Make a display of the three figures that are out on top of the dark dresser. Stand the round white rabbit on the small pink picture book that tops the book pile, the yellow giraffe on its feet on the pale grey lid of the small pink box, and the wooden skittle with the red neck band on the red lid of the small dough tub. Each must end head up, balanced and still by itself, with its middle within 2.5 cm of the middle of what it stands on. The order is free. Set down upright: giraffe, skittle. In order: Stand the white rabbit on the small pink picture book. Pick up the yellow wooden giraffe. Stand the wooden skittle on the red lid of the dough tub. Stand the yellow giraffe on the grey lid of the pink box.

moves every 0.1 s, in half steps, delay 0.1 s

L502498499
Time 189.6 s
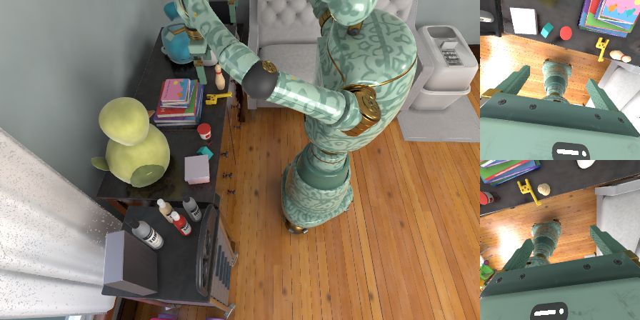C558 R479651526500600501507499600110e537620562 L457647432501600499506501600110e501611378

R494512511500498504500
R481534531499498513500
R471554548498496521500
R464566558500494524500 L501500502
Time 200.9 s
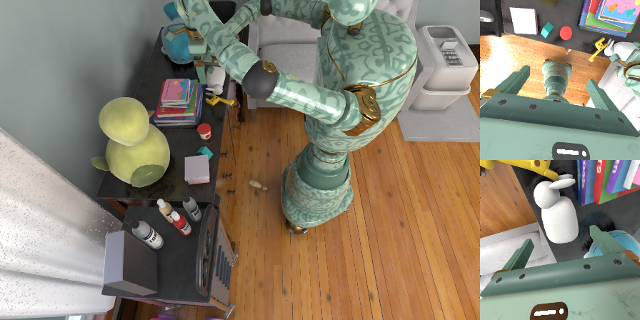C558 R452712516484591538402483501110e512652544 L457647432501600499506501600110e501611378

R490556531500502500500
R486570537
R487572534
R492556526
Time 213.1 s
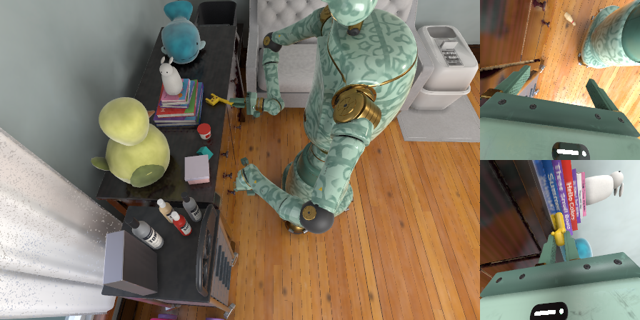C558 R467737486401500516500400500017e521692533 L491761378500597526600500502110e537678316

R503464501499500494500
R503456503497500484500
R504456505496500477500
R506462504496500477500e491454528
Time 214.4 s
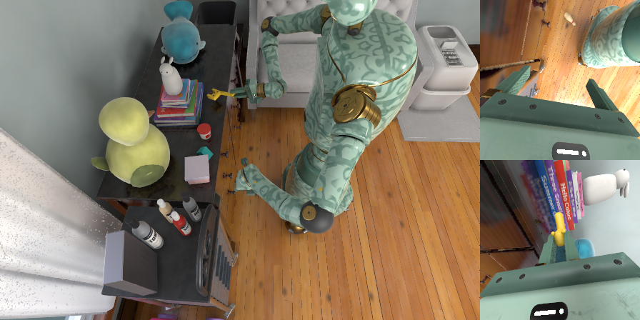C558 R471724487403521512479402502017e519679544 L491761378500597526600500502110e537678316

R570488519508466499500e539464563
R569494522507464497500e550462567
R569502526508464494500e556456567
R567520531509466491500e571462567
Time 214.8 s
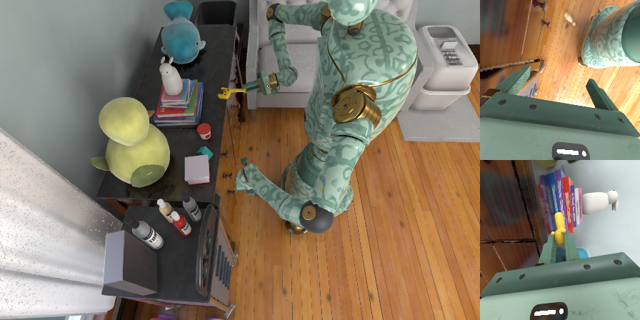C558 R485722491403523489478403491017e527670557 L491761378500597526600500502110e537678316

R563538538510468487500e599474570
R556556543512470482500e610480565
R552572547514472476500e595482545
R543584547515476474500e572488529
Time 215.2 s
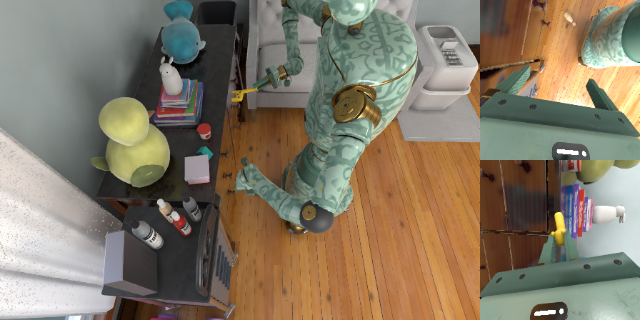C558 R498729499411534469472406478017e546664571 L491761378500597526600500502110e537678316

R536592545516480471500e551498517
R531594541517484470500e532508508
R529594535517484470500e516514502
R525594531517486468500e500520496
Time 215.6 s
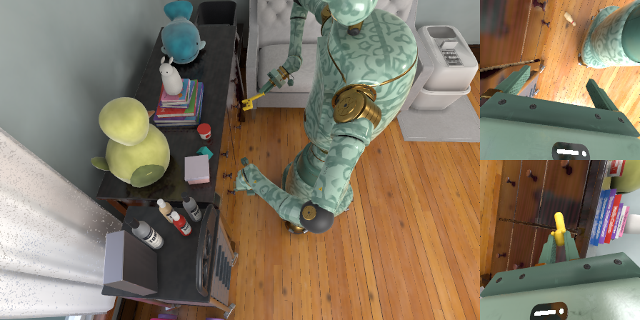C558 R506749509425555462459417462017e558664576 L491761378500597526600500502110e537678316

R521592523517486468500e490524492
R519588518517488470500e476528486
R519588513518488472500e462530480
R517588510520488471500e450532472
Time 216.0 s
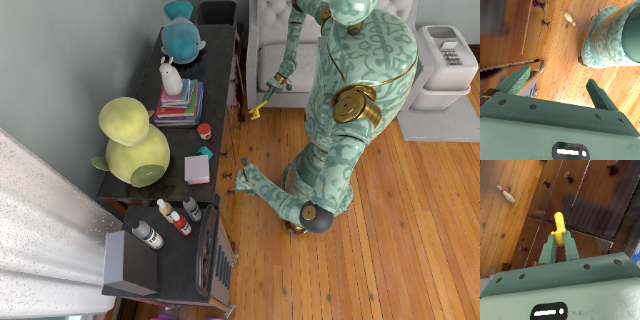C558 R511769514444574463446434448017e555669574 L491761378500597526600500502110e537678316

R517586508519490469500e440532463
R516584506522490470500e432532456
R512584503523490472500e427534445
R512584503523490472500e424536433
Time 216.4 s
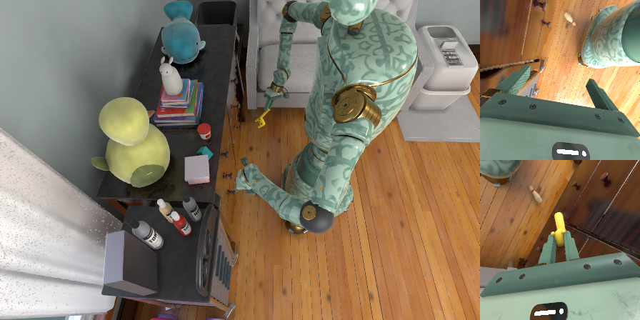C558 R515789516465589471439455435017e543677566 L491761378500597526600500502110e537678316

R512580503523490472500e426536423
R512570501522492477500e437536423
R509556500520494482500e454532431
R504530500510496489500e474518457
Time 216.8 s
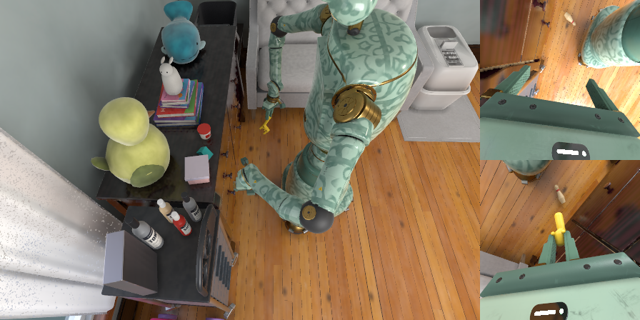C558 R517807517485598485437479425017e529685550 L491761378500597526600500502110e537678316

R502508499
R502500499502500499500
hold
hold
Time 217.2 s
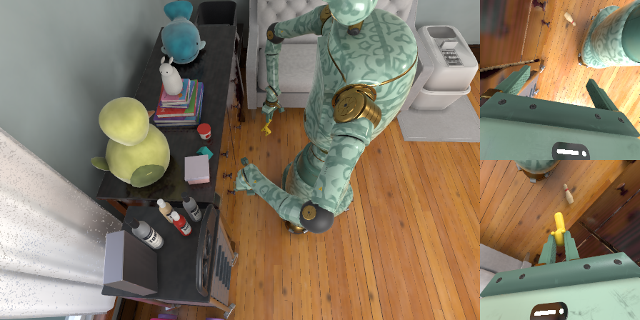C558 R518811516490599490438486423017e525688545 L491760378500597526600500502110e537678316

hold
R501502502 L500504500
R501510502e503512507 L500510500e504516498
R500518500e502522510 L502518499e503526497
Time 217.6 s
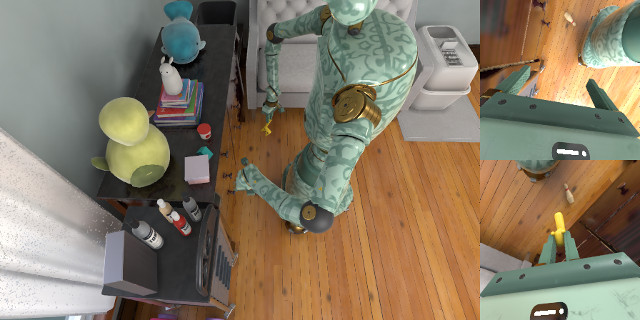C558 R517811516490599490438486423017e525688544 L491761378500597526600500502110e537678316

R502526499e500528509 L502526499e500530496
R500530500e499534507 L500532500e498532496
R502538499e500540509 L500538500e497538497
R502544499e500548509 L500544500e497544497
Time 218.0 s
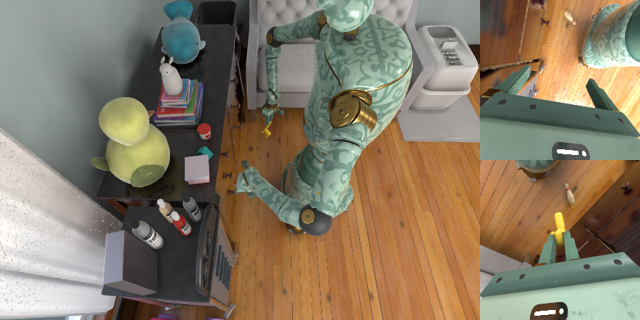C558 R518816517490599490438486423017e525694546 L492766378500597526600500502110e537684316

R503550501e501552506 L500550500e497548499
R500548500e501550506 L502548499e497546499
R500544500e499546507 L500544500e495542498
R502540499e498544510 L500540500e494540496
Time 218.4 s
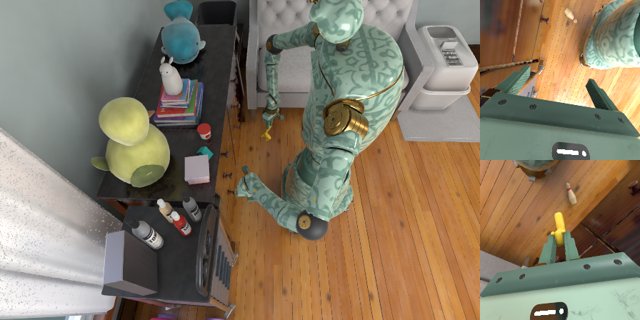C558 R518826517491599490438486423017e525705547 L492776378500597526600500502110e536694315

R502538499e497544512 L501540502e494540496
R501540502499500498500e497544512 L503540501e494542496
R500542500e499546512 L502542499e494542496
R499542498e498548510 L502542499e494542496
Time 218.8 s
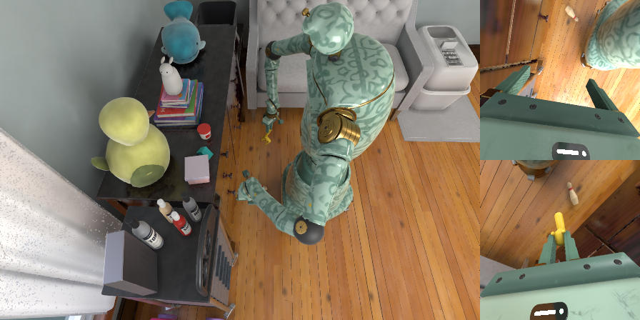C558 R518837517491599490438487423017e525715549 L492787378500597526600500502110e535703314

R502542499e498548510 L500544500e492542497
R501540502e499546512 L500542500499500498500e492540497
R500542500e500546509 L500540500e492540497
R502540499e500546509 L500540500e494538496
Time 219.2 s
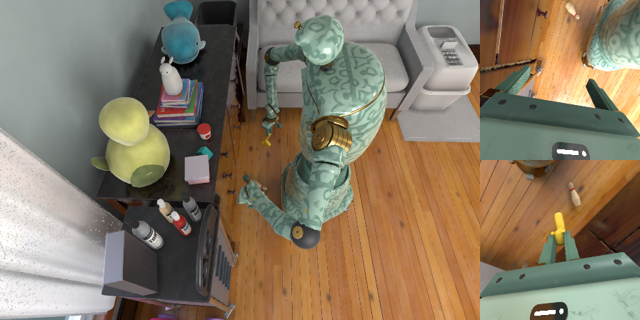C558 R518846516492599490438487423017e524725552 L492796378500597525600499502110e534712314

R503538501e498544510 L502540499e496538495
R500538500e498544510 L500538500e496536495
R500538500e498544510 L500538500e494536496
R500538500e499544512 L500538500e494536496
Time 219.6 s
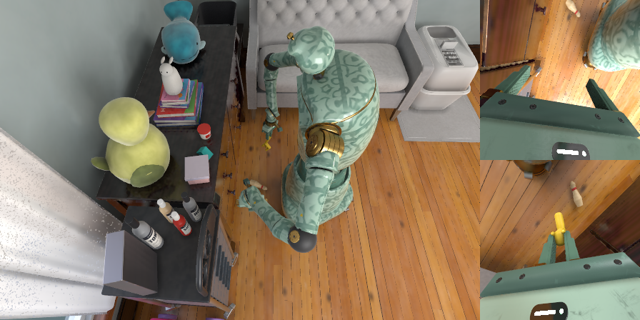C558 R518854517492599490438487423017e523735553 L492804378501597525600499502110e532721313

R500536500e499544512 L503538501e493536494
R502540499e498546510 L500540500e494536496
R500540500e500546509 L499540498e494536496
R501538502e500544511 L501536502e494534496
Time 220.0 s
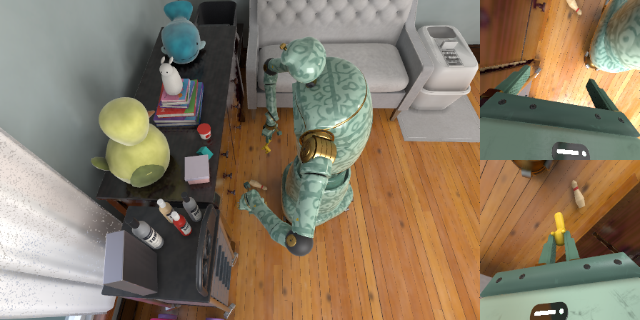C558 R518862516492599490438487423017e523745556 L492813378501597525600499502110e531729312

R500538500e500544509 L503538501e492536497
R500538500e500544509 L502538499e493534494
R500536500e500544511 L500538500e491534495
R500538500e500544511 L498538501e491536495
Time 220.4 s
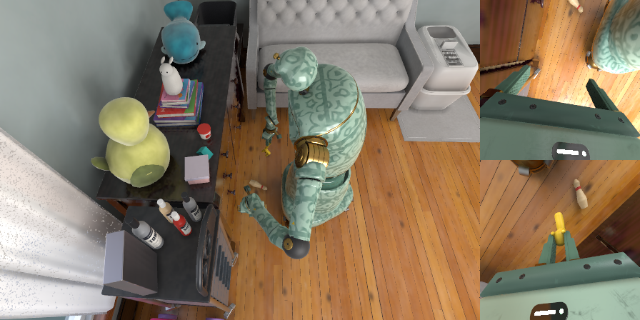C558 R518872516492599490438487423017e523755558 L492822378501597525600499502110e529737311

R500542500e500548509 L500540500e492538497
R501542502e501548508 L502542499e492536497
R500538500e502546510 L500542500e492534497
R499536498e502544510 L500538500e491534495
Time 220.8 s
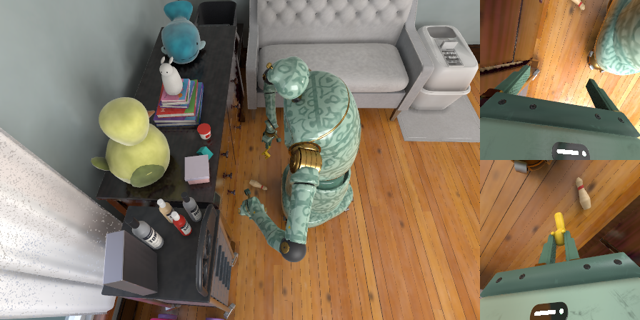C558 R518881517492599490438487423017e523765560 L492831378501597525600499502110e527745311

R497538499e501546508 L500538500e491534495
R498540501501500502500e503546507 L500538500501500502500e492534497
R500538500e506544508 L500536500e492532497
R500532500e505540511 L500532500e489530496
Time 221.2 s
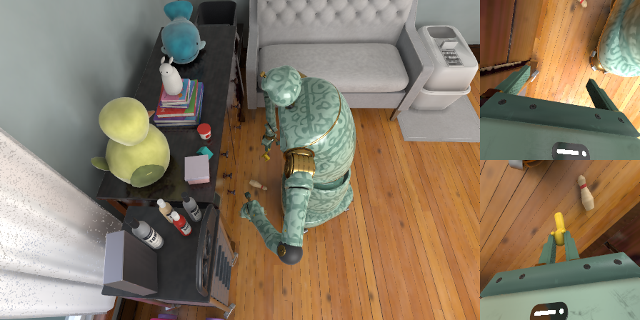C558 R518890516491599490438487423017e523775561 L492840378500597526600499502110e525752310

R498524501e505534515 L501526502e489526496
R498518501499500503500e507526510 L500518500e492518497
R498512501e511516504 L500510500
Re509506500 L500504500501500502500
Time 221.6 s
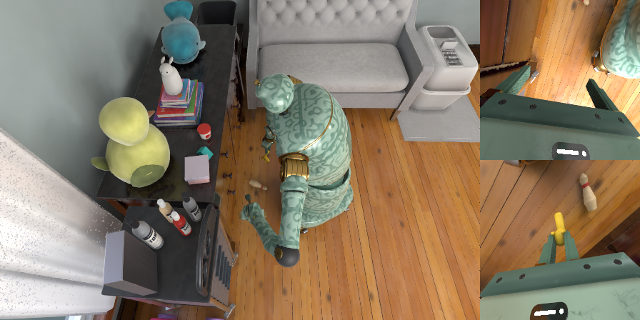C558 R518896517491599490438486423017e524782564 L491846378500597526600499502110e523758309

R500500500
R500500500
hold
hold
R481500473503492501500 L503524527509502500500
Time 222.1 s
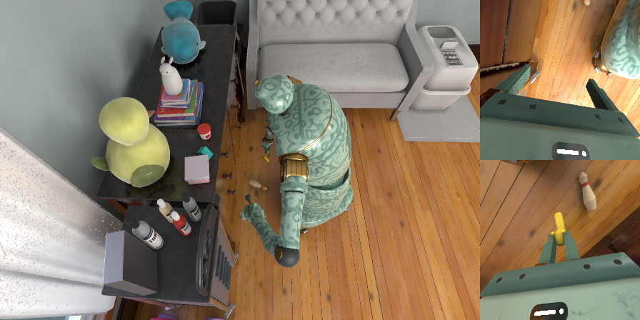C558 R517896517490599490438486423017e525783564 L491846378499597526600500502110e523758309

R463502446504484500500 L507552556520504500500
R448504427506480499500 L510568572526506499500
R443508416506478499500 L512572580526508499500
R442512410506478499500 L513574584528508498500
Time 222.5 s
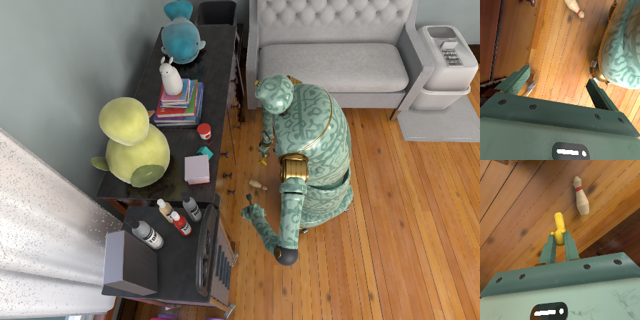C558 R510897507491599492446488417017e518787558 L493856388500593538600500499110e523769313

R442514410507480501500 L513574584530508500500
R447520410504488500500 L514572581530508500500
R451528410501494502500 L512568576526506499500
R460544421 L508556562522504499500
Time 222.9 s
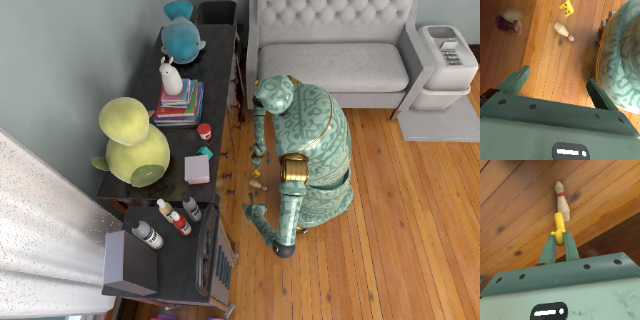C558 R498901487492600495458492410017e506795541 L495872407505582557600499493110e523786324

R471558436500498500500 L508542547517504499500
R484572463 L504522524
R497578488
R503568503 L500500500500500500500
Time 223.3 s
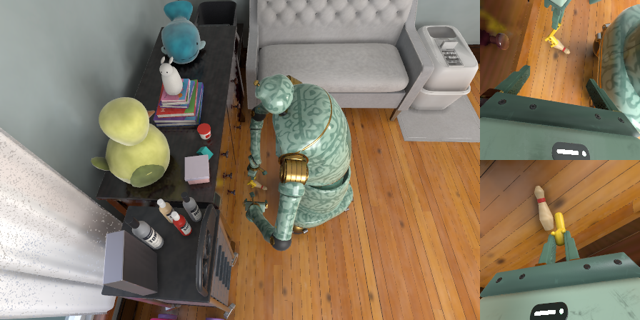C558 R491914473493600495460493409017e504802520 L497882417507575566599500490110e521794332

R503550507
R505528511
R507510515
R507500516
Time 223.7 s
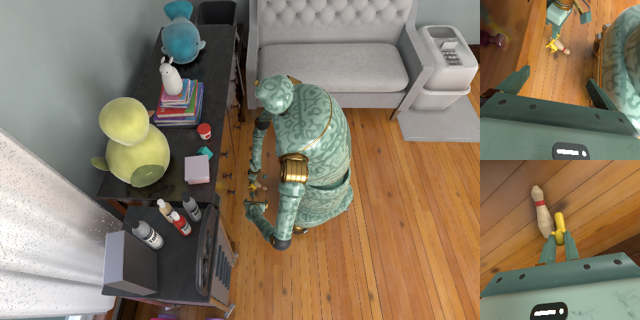C558 R492925474492600495460492409017e509807509 L497882417507574566599500490110e521795333

R508498518500502500500
R509500520500506500500
R509500520500510500500
R509500520500512500500
